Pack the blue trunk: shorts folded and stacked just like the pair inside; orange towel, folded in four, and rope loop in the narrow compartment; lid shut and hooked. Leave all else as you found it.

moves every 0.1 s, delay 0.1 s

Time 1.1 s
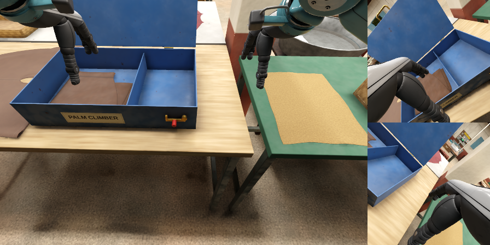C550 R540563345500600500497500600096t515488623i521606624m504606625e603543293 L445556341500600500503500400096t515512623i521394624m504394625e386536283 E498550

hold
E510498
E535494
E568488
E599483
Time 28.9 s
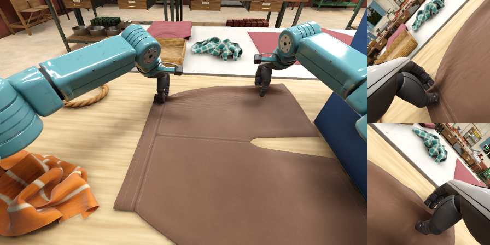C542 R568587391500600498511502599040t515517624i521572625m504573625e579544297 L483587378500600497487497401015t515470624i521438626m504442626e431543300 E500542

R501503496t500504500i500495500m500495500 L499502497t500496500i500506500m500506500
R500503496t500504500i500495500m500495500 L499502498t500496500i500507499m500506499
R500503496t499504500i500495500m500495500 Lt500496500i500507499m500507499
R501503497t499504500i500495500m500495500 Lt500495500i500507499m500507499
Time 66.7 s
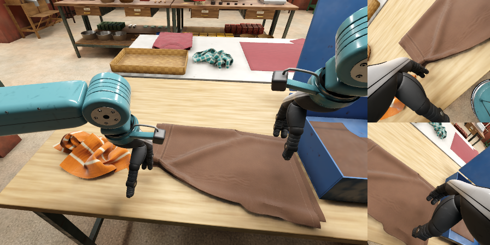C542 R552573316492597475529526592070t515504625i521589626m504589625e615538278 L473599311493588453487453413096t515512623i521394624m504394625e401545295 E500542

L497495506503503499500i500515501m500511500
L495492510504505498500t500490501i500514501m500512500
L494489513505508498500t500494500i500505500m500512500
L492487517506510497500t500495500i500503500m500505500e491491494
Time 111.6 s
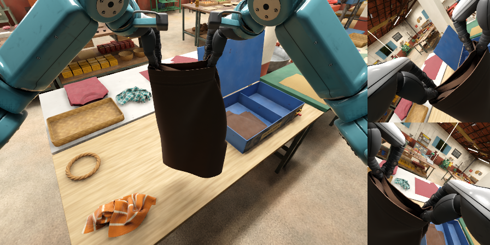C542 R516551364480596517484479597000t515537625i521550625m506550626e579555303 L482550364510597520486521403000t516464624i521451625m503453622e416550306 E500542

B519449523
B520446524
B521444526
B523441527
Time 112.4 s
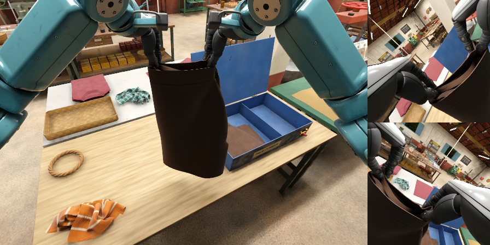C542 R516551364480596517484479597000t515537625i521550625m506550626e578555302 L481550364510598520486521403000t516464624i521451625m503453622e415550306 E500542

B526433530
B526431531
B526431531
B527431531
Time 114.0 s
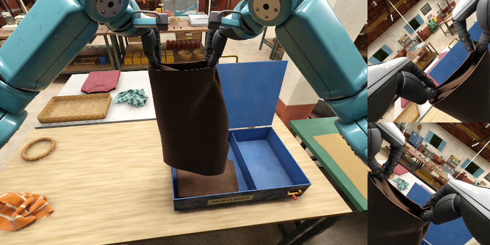C542 R516551364479596517484479597000t515537625i522550625m506551626e578555303 L481550364510598520486521403000t516464624i521451625m503453622e415550306 E500542

B515459518
B514463517
B512467515
B511471513
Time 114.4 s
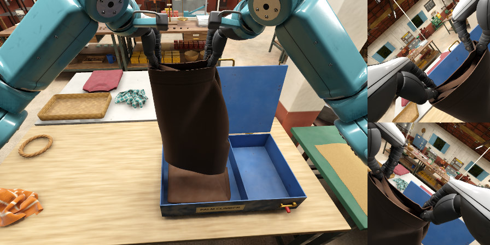C542 R516551364479596517484479597000t515537625i522550625m506551626e579555303 L481550364510598520486521403000t516464624i521451625m503453622e416550306 E500542

R500499499 B509475511
B507479509
B505484507
B504489505
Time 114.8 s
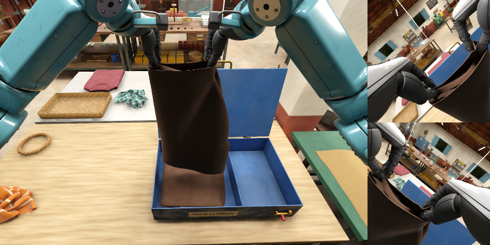C542 R516551364479596517484479597000t515537625i522550625m506551626e579555303 L481550364510598520486521403000t516464624i521451625m503453622e417550306 E500542

B502494503
hold
hold
hold
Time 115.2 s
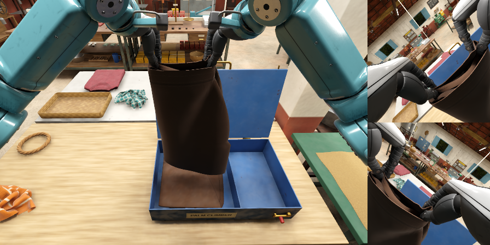C542 R516551364479596517484479597000t515537625i522550625m506551626e580555304 L481550364510598520486521403000t516464624i521451625m503453622e418550306 E500542

hold
hold
R500500500 L500500500500500500500
hold
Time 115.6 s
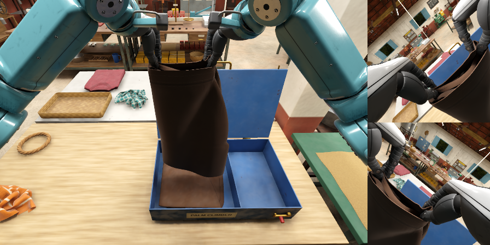C542 R516551364479596517484479597000t515537625i522550625m506551626e580555304 L481550364510598520486521403000t516464624i521451625m503453622e417550306 E500542

E500512
E500530
E500542
E500537
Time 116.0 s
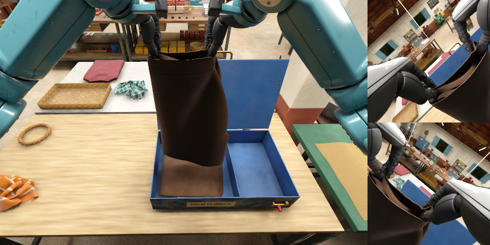C546 R516550364480596517484479597000t515537625i521550625m506551626e580554305 L482549365510597520486521403000t516464624i521451625m503453622e418548307 E500546

hold
hold
hold
hold
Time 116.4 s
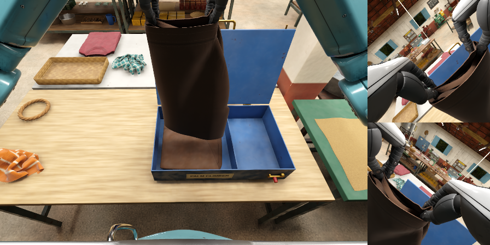C552 R516548365480596517484479597000t515537625i521550625m506551626e580552306 L482547366510597520486521403000t516464624i521451625m503453622e418547308 E500552

hold
hold
hold
hold
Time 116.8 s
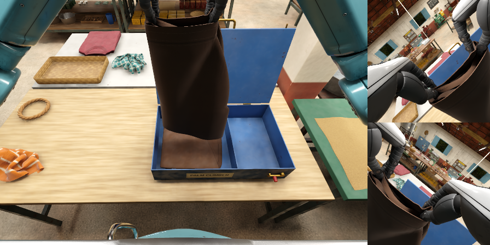C552 R516548365480596517485479597000t515537625i521550625m506551626e580552306 L482547366510598520486521403000t516464624i521451625m503453622e418547308 E500552

hold
hold
hold
hold
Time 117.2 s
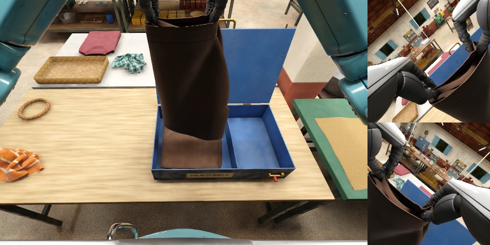C552 R516548365480596517485479597000t515537625i521550625m506551626e580552306 L482547366510598520486521403000t516464624i521451625m503453622e418546308 E500552

hold
hold
hold
hold
hold
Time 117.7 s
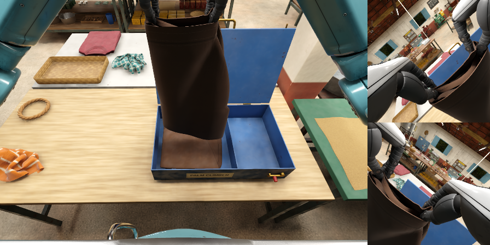C552 R516548365480596517485479597000t515537625i521550625m506551626e580552306 L482547366510598520486521403000t516464624i521451625m503453622e418546308 E500552

hold
hold
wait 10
R501499503 L500500502
R500499506500499500500 L500500505
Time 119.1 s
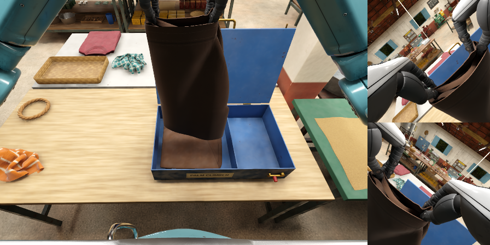C552 R516548365480596517485479597000t515537625i521550625m506551626e580552306 L482547366510598520486521403000t516464624i521451625m503453622e418547308 E500552

R500499509 L499500509500499500500
R500499512500498500500 L498500511500498500500
R500499516500498500500 L499500513500498500500
R500499518500498500500 L499500515500498500500
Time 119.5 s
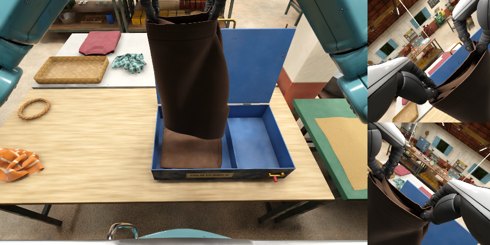C552 R516548369479596517483479596000t515537625i521550625m506551626e579551306 L481547369510598520487521403000t516464624i521451625m503453622e419546309 E500552

R500499519500498500500 L499500517500498500500
R499499519500498500500 L498500517500498500500
R499499519501498500500 L498500516501498500500
R499499519501497500500 L498500516501498500500
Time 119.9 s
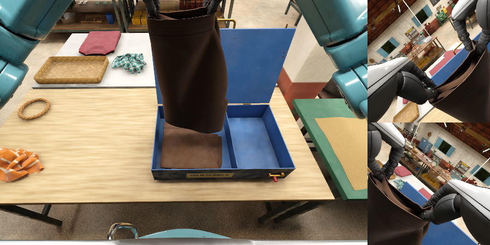C552 R515548377479596516480480596000t515537625i521550625m506550626e576549307 L481548376509598519489520403000t516464624i521451625m503453622e422545309 E500552

R500499519 L499500516500498500500
R500498519500498500500 L499500517500498500500
R500498519500498500500 L499500517501498500500
R500499519501498500500 L498500516501497501500
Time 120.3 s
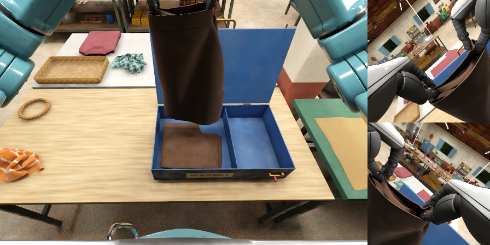C552 R515548385478596515477480595000t515537625i521550625m506550626e572546309 L481548382509598520492520402000t516464624i521451625m503453622e425543310 E500552

R499498519501498500500 L498500516
R500499518501498500500 L498500516500498500500
R500498517500498500500 L498500515500498500500
R500499515500498500500 L498500513500498500500
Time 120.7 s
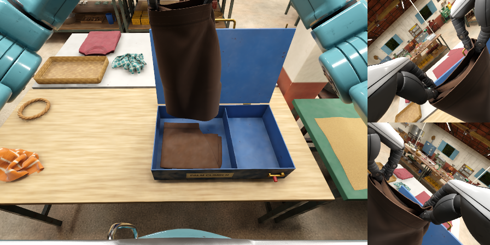C552 R515547392477596515475479594000t515537625i521550625m506550626e567542310 L480548389508598520495521402000t516464624i521451625m503453622e429541311 E500552

R500499511 L499500510
R500499508501499499500 L499500506
L499499503501499500500
hold
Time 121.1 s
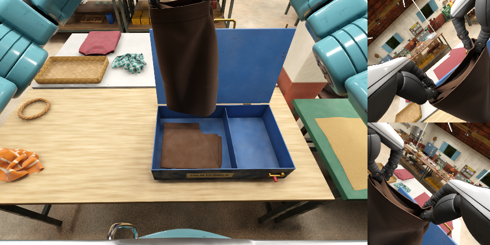C552 R514547397477596514473480594000t515537625i521550625m506550626e562538310 L480548393508598520496520402000t516464624i521451625m503453622e432539311 E500552

hold
hold
hold
R501502500 L499502500
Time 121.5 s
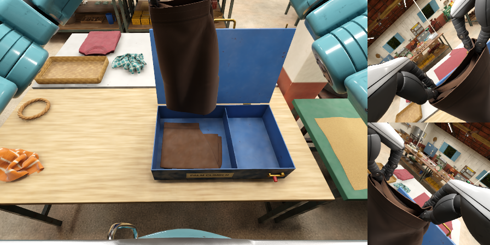C552 R514547398478596515472479594000t515537625i521550625m506550626e562538310 L480548394508597521497521402000t516464624i521451625m503453622e432539311 E500552

R501507500e499509501 L499507500e503510501
R501514500e497518501 L499514500e505521502
R501521501e496526502 L499522500e507529502
R501525501e497529502 L499525501e505531501
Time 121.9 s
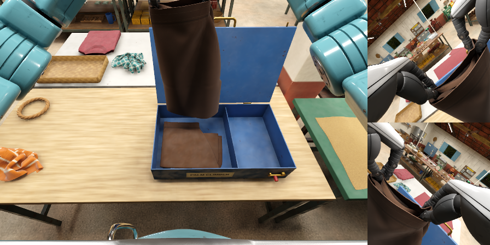C552 R514548398478596515472479594000t515537625i521550625m506550626e561539310 L480549394508597521497521402000t516464624i521451625m503453622e433541311 E500552

R501522500e498525502 L499522500e504527501
R501517500e499521502 L500518500e503522502
R501517499500500500500e499521502 L500518499e503523503
R501521500e499525502 L499521500e504526502
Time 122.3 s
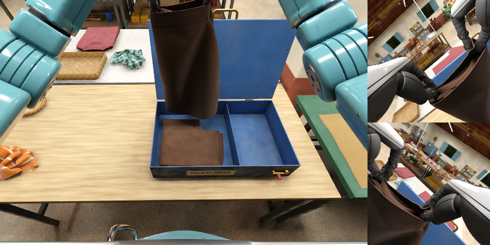C552 R514550397478596515472479594000t515537625i521550625m506550626e560542310 L480550393508597521497521402000t516464624i521451625m503453622e435545311 E500552

R501520500e499523502 L499520500e503524502
R501516500e499519502 L499516500e503520502
R500513499e499517502 L499514499e502519503
R501516499e499521503 L499517499e503521503
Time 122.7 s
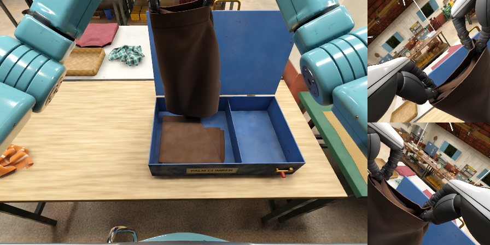C552 R514550396477596514472479594000t515537625i521550625m506550626e560544309 L480551392508598521497521402000t516464624i521451625m503453622e436548310 E500552

R501518500e499523503 L499519500e504523503
R501518500e499523503 L500519500e505524503
R501516500e498522503 L500517500e505523503
R501511499e497519503 L499511499e506520503
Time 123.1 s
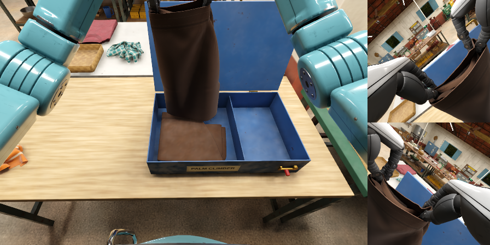C552 R514549394477596515472479594000t515537625i521550625m506550626e559545309 L480550391508598521497521402000t516464624i521451625m503453622e437549310 E500552

Re497510502 Le506512502
hold
hold
hold
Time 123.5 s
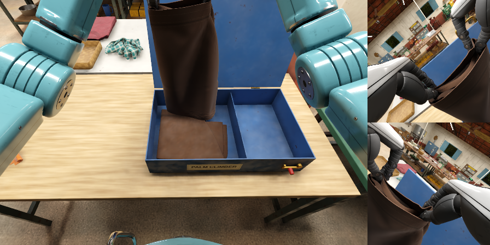C552 R514547393477596515473479594000t515537625i521550625m506550626e558545309 L480548389508597521497521402000t516464624i521451625m503453622e439550309 E500552

hold
hold
hold
hold
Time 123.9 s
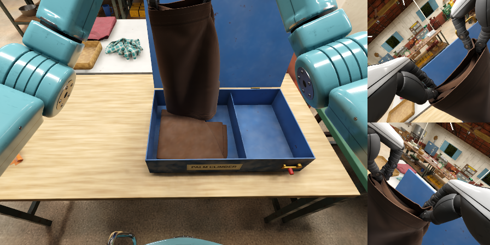C552 R514547393477596515473479594000t515537625i521550625m506550626e558545309 L480548389508597521497521402000t516464624i521451625m503453622e439550310 E500552

hold
hold
hold
hold
hold
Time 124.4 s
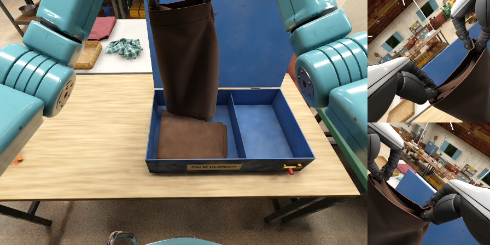C552 R514547393477596515473479594000t515537625i521550625m506550626e558545309 L480548389508597521497521402000t516464624i521451625m503453622e439550310 E500552

hold
hold
hold
hold
hold
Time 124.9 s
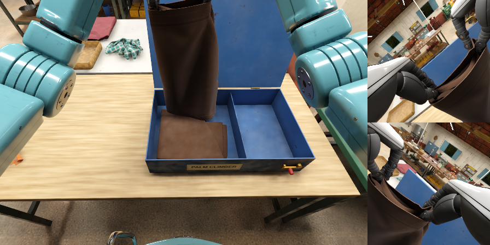C552 R514547393477596515473479594000t515537625i521550625m506550626e558545309 L480548389508597521497521402000t516464624i521451625m503453622e439550310 E500552

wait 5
R502498499 L500499499
R503498499 L502498499
R505498499 L503496499
R507498499 L504495499
R508498498 L506494499
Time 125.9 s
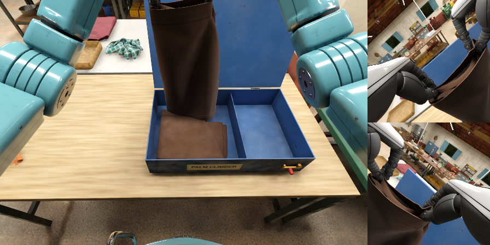C552 R516547393477596515472479594000t515537625i521550625m506550626e559545309 L481547389508597521497521402000t516464624i521451625m503453622e440549310 E500552

R509497498 L507493499500501501500
R509497499 L507493499
R509497499 L507493499
R509497498500501499500 L507493498
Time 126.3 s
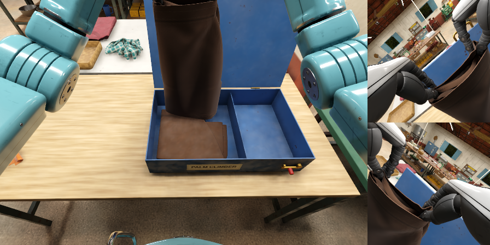C552 R519546392477596515472479594000t515537625i521550625m506550626e561546309 L484545389507598521496521402000t516464624i521451625m503453622e442547310 E500552

R510498498 L507492498
R510498498 L507492499
R510498499 L506493499e502490501
R509498499 L506494499500501500500e499490501
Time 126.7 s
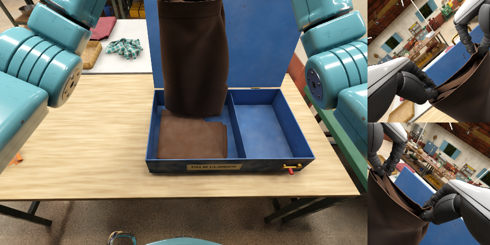C552 R522545392478596515473479594000t515537625i522550625m506551626e563546309 L488542388507598521496521402000t516464624i521451625m503453622e445544310 E500552

R508498499 L504494499e498490501
R506498499 L503495499
R505499499 L502496499
L500497500
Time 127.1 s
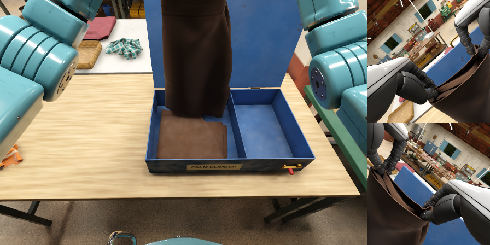C552 R524544391478596515473479594000t515537625i522550625m506551626e564546309 L490540388508598520495521402000t516464624i521451625m503453622e445541310 E500552

R503500500
hold
R502500500500501500500
hold
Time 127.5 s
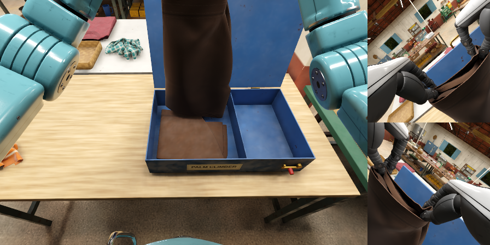C552 R524544391478596515473479594000t515537625i522550625m506551626e565546309 L490540388508598520495521402000t516464624i521451625m503453622e445540310 E500552

hold
hold
hold
hold
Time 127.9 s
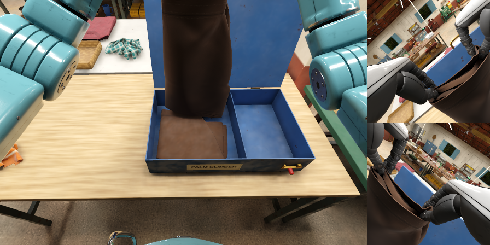C552 R524544391478596515474479594000t515537625i522550625m506551626e565547309 L490540388508598520495521402000t516464624i521451625m503453622e445540310 E500552

hold
hold
hold
hold
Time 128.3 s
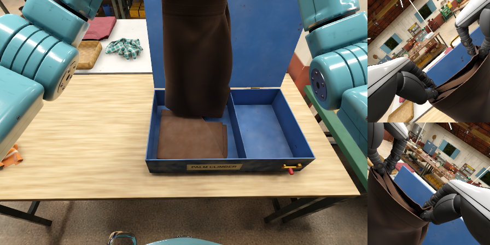C552 R524544391478596515474479594000t515537625i522550625m506551626e565547309 L490540388508598520495521402000t516464624i521451625m503453622e445540310 E500552

hold
hold
hold
hold
hold
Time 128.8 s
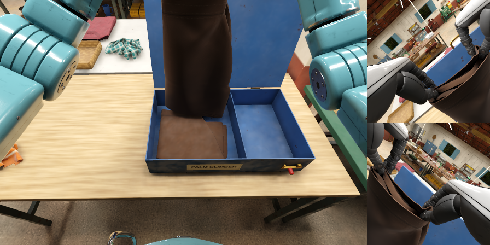C552 R524544391478596515474479594000t515537625i522550625m506551626e565547309 L490540388508598520495521402000t516464624i521451625m503453622e445540310 E500552

hold
hold
hold
hold
